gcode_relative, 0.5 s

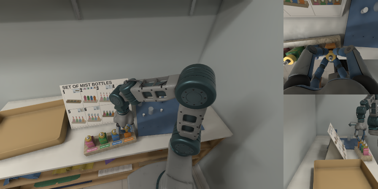R 370 175 119, 0 0 -100, -71 -70 1, 25, tips 0 -22 157, 22 0 157, 0 23 157, -22 0 157. Base. Camera 21 149 716, 71 -13 -70, -18 -98 0

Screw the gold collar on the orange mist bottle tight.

G91 G1 X0.0 Y0.1 Z-1.2 A0.0 B-0.5 C-30.9 S9.6
M100 (thumb) 0.0 2.5 -1.2
M100 (index) -3.4 0.0 -2.3
M100 (middle) 0.0 -3.4 -2.2
M100 (ring) 2.5 0.0 -2.1
